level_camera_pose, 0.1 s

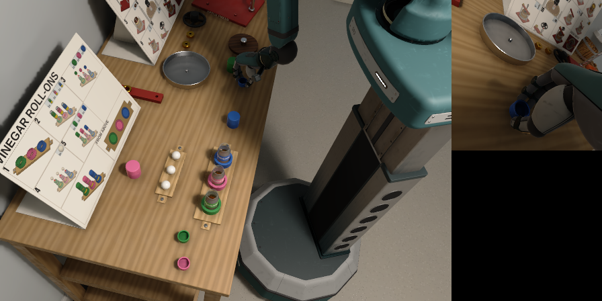R 134 947 893, 0 100 0, -65 0 76, 23, tips 15 27 124, 24 66 126, 6 64 125. Base. Camera 987, 7 84 54, 100 -8 0
R534737473500600500435500576023t500500500i500500500m500500500 B500500500

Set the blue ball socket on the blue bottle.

R533726470500600500433500574008t503518495i498489497m500494498
